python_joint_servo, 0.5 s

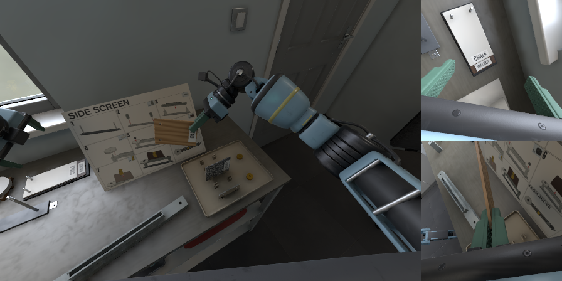R joints 95 16 -60 68 -74 80 -39, 562 22 220, -21 72 -66, 96 4 -27, 3. L joints 75 71 -40 106 -124 93 106, 524 505 215, 38 29 -88, 92 -19 33, 108. Torso joints 429. Base. Head -4 47. Camera 182 -6 558, 68 -5 -73, -7 -100 0
right.servo_j([1.665, 0.275, -1.042, 1.190, -1.296, 1.403, -0.687])
right.gripper.move(0.003)
left.servo_j([1.316, 1.238, -0.697, 1.845, -2.164, 1.619, 1.854])
left.gripper.move(0.108)
torso.move(0.429)
base.move(0.000, 0.000, 0.000)
head.move(-0.075, 0.814)

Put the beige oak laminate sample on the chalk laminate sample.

right.servo_j([1.725, 0.186, -1.054, 1.395, -1.356, 1.186, -0.094])
right.gripper.move(0.000)
left.servo_j([1.420, 1.236, -0.591, 2.096, -2.070, 1.666, 1.850])
